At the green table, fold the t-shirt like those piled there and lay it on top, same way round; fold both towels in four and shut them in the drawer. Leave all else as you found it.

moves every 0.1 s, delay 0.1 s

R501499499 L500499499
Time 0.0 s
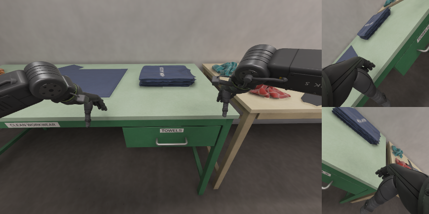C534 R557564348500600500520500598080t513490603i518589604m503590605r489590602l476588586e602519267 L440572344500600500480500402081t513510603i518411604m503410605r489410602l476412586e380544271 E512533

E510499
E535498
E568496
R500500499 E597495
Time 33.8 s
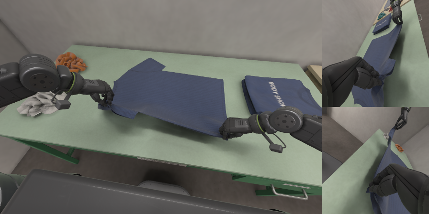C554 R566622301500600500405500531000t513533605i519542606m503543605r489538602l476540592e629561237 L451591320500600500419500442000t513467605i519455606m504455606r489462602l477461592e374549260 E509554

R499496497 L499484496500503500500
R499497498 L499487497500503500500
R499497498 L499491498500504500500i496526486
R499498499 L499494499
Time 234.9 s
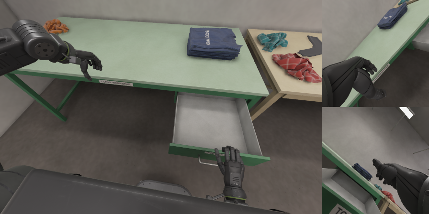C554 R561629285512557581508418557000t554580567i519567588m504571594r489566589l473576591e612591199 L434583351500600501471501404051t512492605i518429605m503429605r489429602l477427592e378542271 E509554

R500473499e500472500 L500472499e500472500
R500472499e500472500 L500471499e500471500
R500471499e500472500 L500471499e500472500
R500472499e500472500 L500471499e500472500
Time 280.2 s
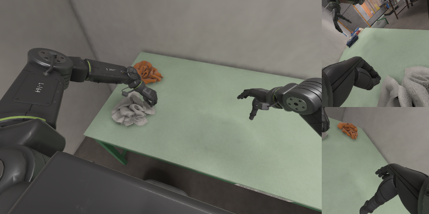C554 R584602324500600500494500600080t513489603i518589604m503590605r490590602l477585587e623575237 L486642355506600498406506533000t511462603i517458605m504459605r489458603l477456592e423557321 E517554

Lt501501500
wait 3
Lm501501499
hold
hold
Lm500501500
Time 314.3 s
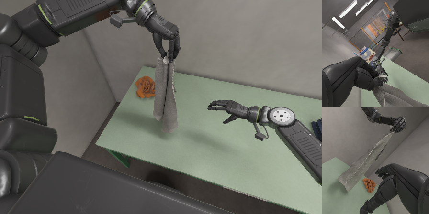C554 R563620325457586526426450545080t513489603i518589604m503590605r490590602l477585587e616591233 L507557338523597488413526543002t515471606i518456606m504457606r489461603l477460592e416537318 E517554

hold
hold
hold
hold
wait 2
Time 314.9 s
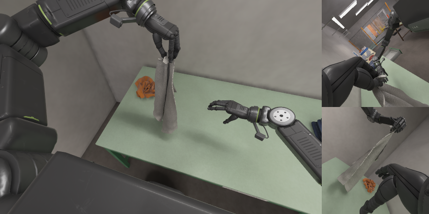C554 R563620325457586526426450545080t513489603i518589604m503590605r490590602l477585587e616591233 L507557338523597488413526543002t515471606i518456606m504457606r489461603l477460592e416537318 E517554

hold
hold
hold
hold
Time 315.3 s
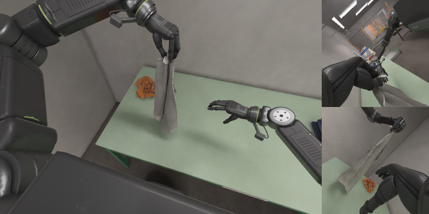C554 R563620325457586526426450545080t513489603i518589604m503590605r490590602l477585587e616591233 L507557338523597488413526543002t515471606i518456606m504457606r489461603l477460592e416537318 E517554

hold
hold
hold
hold
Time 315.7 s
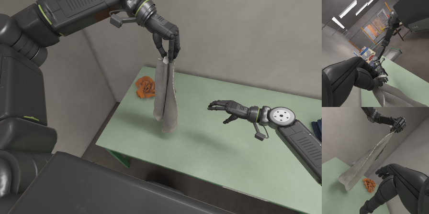C554 R563620325457586526426450545080t513489603i518589604m503590605r490590602l477585587e616591233 L507557338523597488413526543002t515471606i518456606m504457606r489461603l477460592e416537318 E517554

hold
hold
hold
hold
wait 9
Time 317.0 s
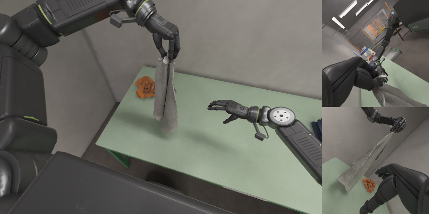C554 R563620325457586526426450545080t513489603i518589604m503590605r490590602l477585587e616591233 L507557338523597488413526543002t515471606i518456606m504457606r489461603l477460592e416537318 E517554

hold
hold
hold
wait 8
R497497501496503501500t500507501i500495501m500498500r500498500l500497502
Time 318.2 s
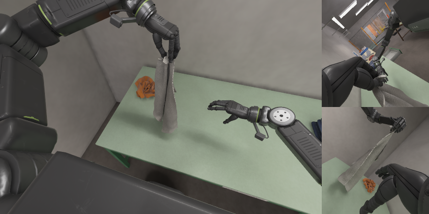C554 R563620325457586526426450545080t513489603i518589604m503590605r490590602l477585587e616591233 L507557338523597488413526543002t515471606i518456606m504457606r489461603l477460592e416537318 E517554

R494494503493507503500t500512501i500488501m500492500r500492500l500493504
R492492506490510504500t500516501i500485501m500488500r500489500l500489504
R491492507488511504500t499513500i500487500m500488500r500489500l500489503
R490491507488511504500t499511500i500490500m500488500r500489500l500495501
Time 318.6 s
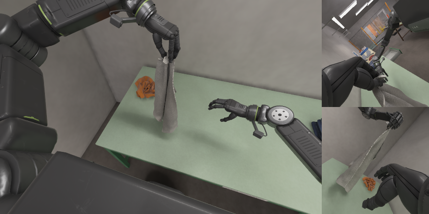C554 R562618327456587522431452554063t513503604i518576605m503580605r490581602l477575592e616591234 L507557338523597488413526543002t515471606i518456606m504457606r489461603l477460592e416537318 E517554

R490491507488511504500t500506500i500495500m500489500r500489500l499498499
R490491507488511505500t500504500i500497500m500495500r500496500
R490491506488511505500m500501500r500496500l499500499
R490491506487511505500t500509500i500495500m500500499e502491512
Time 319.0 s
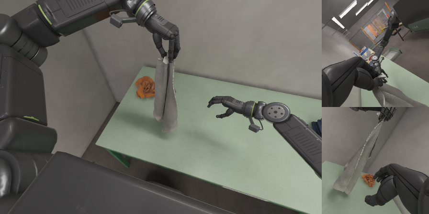C554 R559616329455588516440457568046t513511604i518568605m503569605r490571602l477570592e617589237 L507557338523597488413526543002t515471606i518456606m504457606r489461603l477460592e416537318 E517554

R490491507487512505500t500501500i500499500m500498500e502490513
R489491507488512504500t500506500i500496500m500497500
R489491507488512504500t500496500i500502500
R489491507488511504500
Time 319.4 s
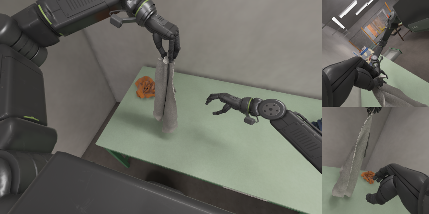C554 R555613331452587509452465580039t513515604i518565605m503568605r490569602l476570592e617586240 L507557338523597488413526543002t515471606i518456606m504457606r489461603l477460592e416537318 E517554

R489491507488511505500
R489492507488511505500
R488492507488512505500
R488492506490512508500
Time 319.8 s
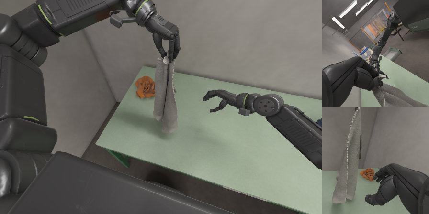C554 R552611334448586504463474589044t512512604i518568605m503568605r490569602l476570592e617584244 L507557338523597488413526543002t515471606i518456606m504457606r489461603l477460592e416537318 E517554

R489492505492513510500
R489492505495514513500
R489493505496515514500
R489493505496516515500
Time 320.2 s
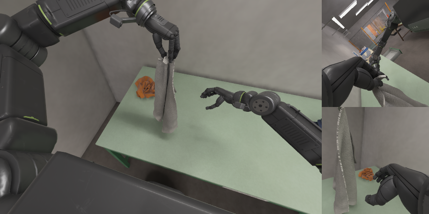C554 R548608336440580504479479596044t512511604i518568605m503568605r490569602l476570592e616585246 L507557338523597488413526543002t515471606i518456606m504457606r489461603l477460592e416537318 E517554

R488493505496515515500
R488493505496515515500
R488492506497515514500
R487493505497515514500
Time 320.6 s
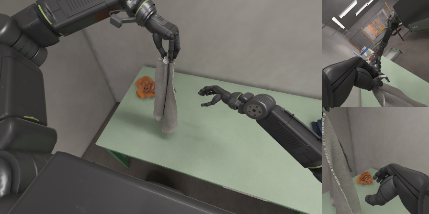C554 R545606338429570511498482598044t512511604i518568605m503568605r490569602l476570592e614588245 L507557338523597488413526543002t515471606i518456606m504457606r489461603l477460592e416537318 E517554

R487493505497516514500
R486494505496516515500
R486493505496516515500
R486493505496515515500
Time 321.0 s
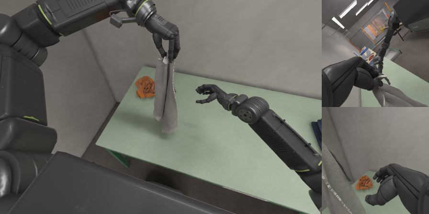C554 R540604340422559521517487598044t512511604i518568605m503568605r490569602l476570592e610594245 L507557338523597488413526543002t515471606i518456606m504457606r489461603l477460592e416537318 E517554

R486493505496515514500
R486493505497515514500
R487494505497515514500
R490495503498511511500
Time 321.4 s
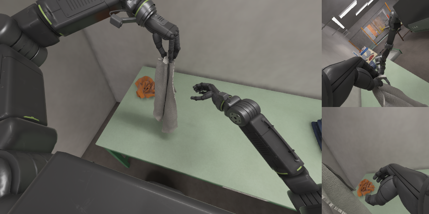C554 R536602343418548532534496594044t512511604i518568605m503568605r490569602l476570592e602603244 L507557338523597488413526543002t515471606i518456606m504457606r489461603l477460592e416537318 E517554

hold
hold
hold
R500499499500501500500
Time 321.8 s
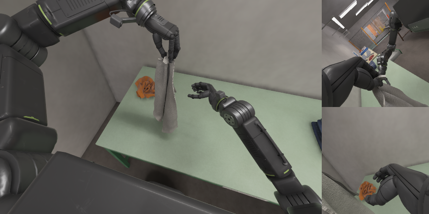C554 R534601344417542537541500591044t512511604i518568605m503568605r490569602l476570592e596608244 L507557338523597488413526543002t515471606i518456606m504457606r489461603l477460592e417537318 E517554

hold
hold
hold
hold
hold
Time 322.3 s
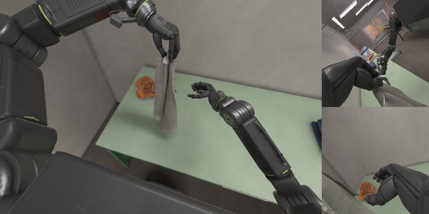C554 R534600344418542538542500591044t512511604i518568605m503568605r490569602l476570592e596609244 L507557338523597488413526543002t515471606i518456606m504457606r489461603l477460592e417537318 E517554

hold
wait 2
R496501501500502501500
R491503504501504501500
R487505506501507502500
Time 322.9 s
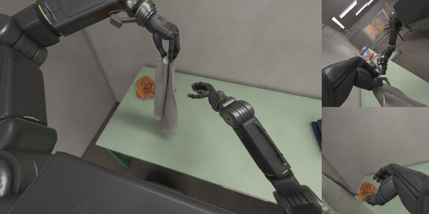C554 R534601344418542538542500591044t512511604i518568605m503568605r490569602l476570592e595609244 L507557338523597488413526543002t515471606i518456606m504457606r489461603l477460592e416537318 E517554

R485505507501508502500
R486504507501508502500e473514504
R486503506502508502500e474513504
R487503506502508502500
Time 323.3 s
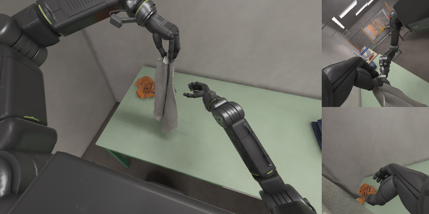C554 R530602347420540545549500587044t512511604i518568605m503568605r490569602l476570592e587613245 L507557338523597488413526543002t515471606i518456606m504457606r489461603l477460592e417537318 E517554

R488503506501508502500
R489503506
R489503505
R489502505
